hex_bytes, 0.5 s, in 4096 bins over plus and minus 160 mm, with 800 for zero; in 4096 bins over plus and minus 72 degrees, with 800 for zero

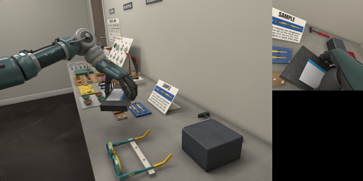R -78 249 632, -1 100 1, 98 1 -18, 84, tips 15 -1 125, 21 97 125, 4 98 125, -12 98 122, -27 92 108. Base. Camera 382, -3 35 94, 100 7 0

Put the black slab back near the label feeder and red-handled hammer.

803AE47E27FC7FDA1F46E80F8007FF80080080080D7F28008008008007ED802803800800800
